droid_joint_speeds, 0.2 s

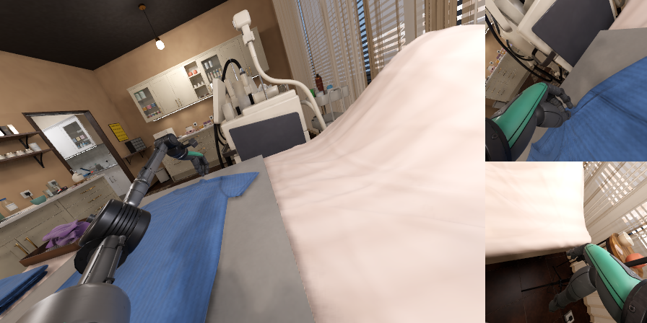R joints 84 69 -7 144 87 -113 58, 426 -237 872, 0 0 -100, 100 0 0, 96, tips 15 -12 123, 21 106 124, 4 106 125, -13 107 122, -28 104 102. L joints 130 76 -72 43 71 -74 -12, 560 757 839, -4 10 -99, -89 -45 -1, 0, tips 13 -46 123, 25 -59 122, 2 -60 124, -13 -61 122, -28 -63 109. Torso joints 22. Base. Head 50 0. Camera 286 69 1052, 57 76 -31, 67 -64 -37

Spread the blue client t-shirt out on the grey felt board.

[-0.01, 0.00, 0.00, 0.00, 0.00, 0.00, 0.00, 0.00, 0.000, 0.000, 0.000, 0.000, 0.000, 0.000, 0.000, 0.000, 0.000, 0.000, 0.000, 0.000, 0.000, 0.000, 0.000, -0.06, 0.04, 0.00, 0.04, 0.02, 0.06, 0.10, 0.80, 0.002, 0.038, 0.005, -0.009, -0.021, 0.008, 0.006, -0.012, 0.003, 0.000, -0.011, 0.000, 0.000, -0.011, 0.000, 0.000, 0.000, 0.000, 0.00, 0.00, 0.00]
